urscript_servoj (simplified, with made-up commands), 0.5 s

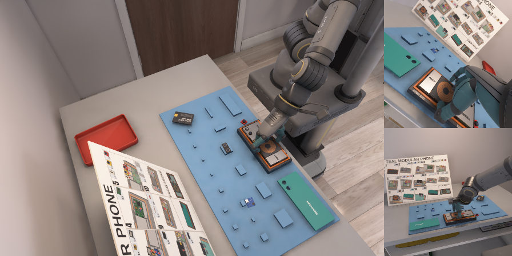R joints 22 -17 65 133 -12 24 58, 349 239 852, -1 13 -99, 100 0 -1, 34, tips 12 7 93, 13 71 93, 5 37 62. Torso joints 410. Base. Camera 684 509 1490, -23 -54 -81, -89 45 -4
servoj([0.3922, -0.2944, 1.1258, 2.3211, -0.2158, 0.4160, 1.0137])
rq_move(147)
set_thumb([0.012, 0.007, 0.093])
set_index([0.013, 0.071, 0.093])
set_middle([0.005, 0.037, 0.062])
set_torso([0.410])
set_base([0.000, 0.000, 0.0000])

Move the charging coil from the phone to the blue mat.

servoj([0.3979, -0.2927, 1.1308, 2.3221, -0.2186, 0.4125, 1.0163])
rq_move(209)
set_thumb([0.013, 0.013, 0.091])
set_index([0.013, 0.065, 0.092])
set_base([0.000, 0.000, 0.0001])
